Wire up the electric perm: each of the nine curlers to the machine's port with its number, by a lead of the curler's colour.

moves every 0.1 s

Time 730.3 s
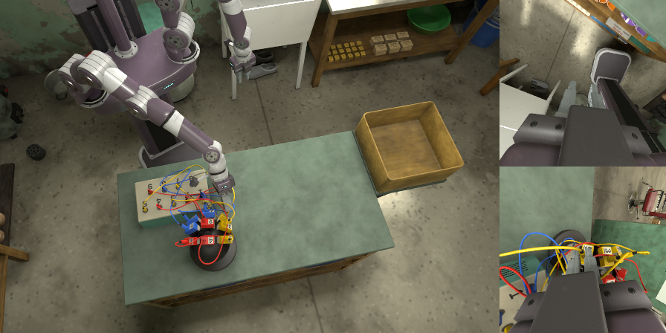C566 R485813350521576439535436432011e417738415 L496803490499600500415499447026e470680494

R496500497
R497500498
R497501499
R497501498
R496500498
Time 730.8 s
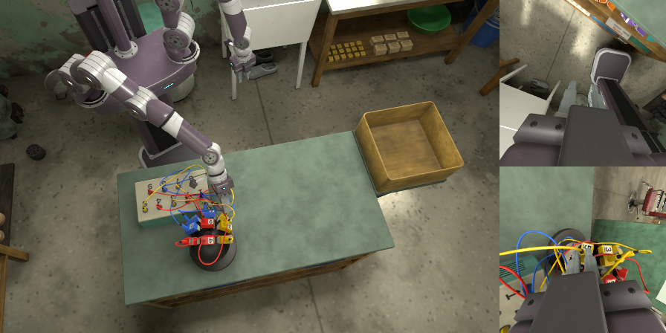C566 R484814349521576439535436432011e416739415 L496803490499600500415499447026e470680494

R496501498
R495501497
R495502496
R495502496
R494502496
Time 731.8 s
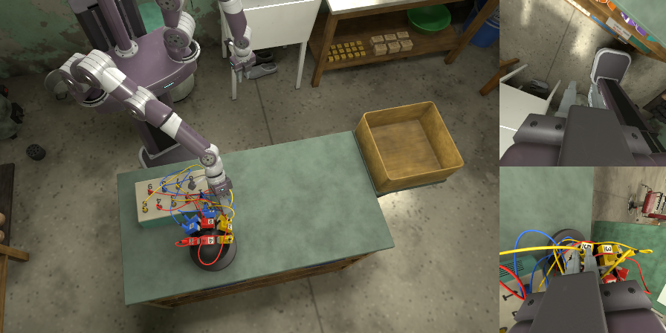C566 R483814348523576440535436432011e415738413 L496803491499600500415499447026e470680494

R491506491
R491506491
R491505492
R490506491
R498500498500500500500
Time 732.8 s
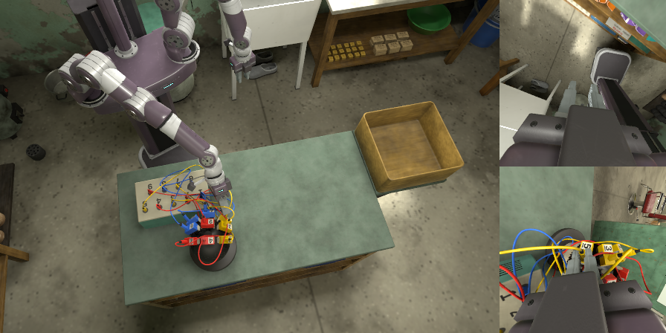C566 R483814348523576440536436432011e415738413 L496803490499600500415499447026e470680494

R498499500500500500500
hold
hold
hold
hold
R499499501
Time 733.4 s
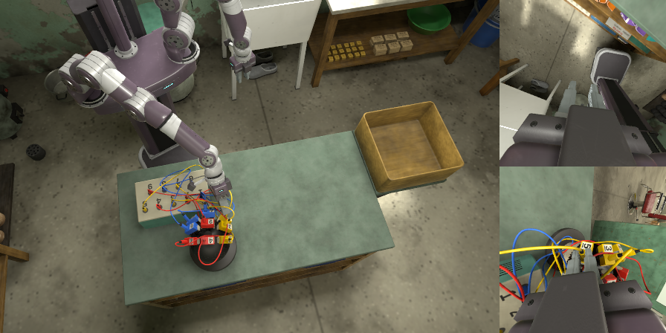C566 R483814348523576440536436432011e415738414 L496803490499600500415499447026e470680494

hold
hold
hold
R498499500500500500515
R498499500500501501500
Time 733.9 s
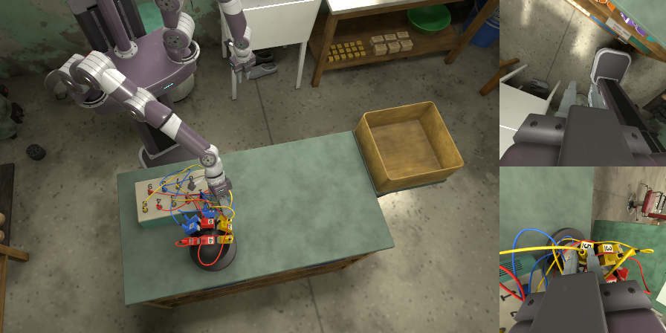C566 R483814348522576439536436432027e416739414 L496803490499600500415499447026e470680494

R498499499
R498500499501501500500
hold
hold
R498495504
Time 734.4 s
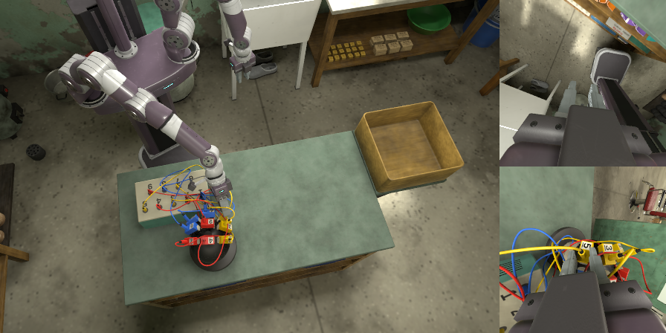C566 R482814347521577440535436431026e416739413 L496803490499600500415499447026e470680494

R498488511
R499481519
R501476528499498501500
R505472536499496502500
R509470544499494502500
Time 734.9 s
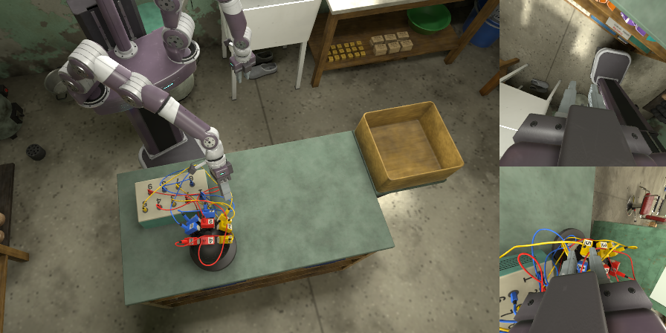C566 R484803361523576439539436434026e414729421 L496803490499600500415499447026e470680494

R513470549499493502500
R516472552499492503500
R519474553499491504500
R520476552498491503500
R519479549498491503500
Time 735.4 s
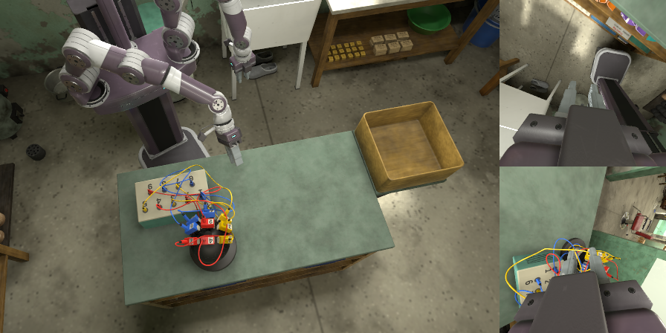C566 R494789389528575441552436444026e414719435 L496803490499600500415499447026e470680494

R517481544499491503500
R515484537499492503500
R511487528499494502500
R506491519500496501500
R502495509500498500500
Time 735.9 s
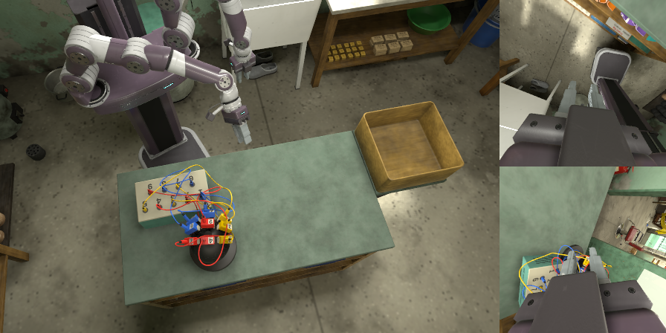C566 R500782404532575443560437451026e416715443 L496803490499600500415499447026e470680494

hold
hold
hold
hold
hold
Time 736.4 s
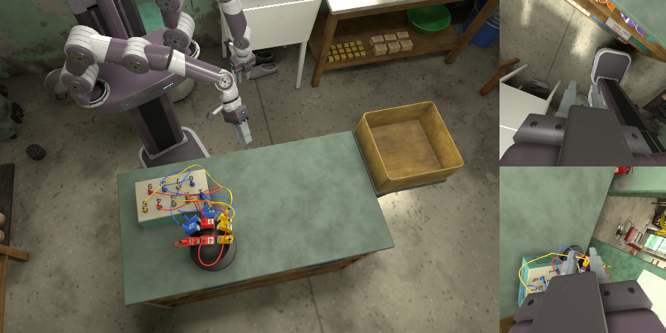C566 R500782404532575443560437451026e416715443 L496803490499600500415499447026e470680494

hold
hold
hold
hold
hold
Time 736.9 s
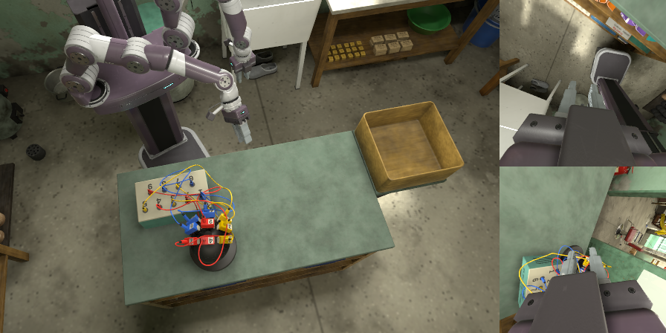C566 R500782404532575443560437451026e416715443 L496803490499600500415499447026e470680494

done
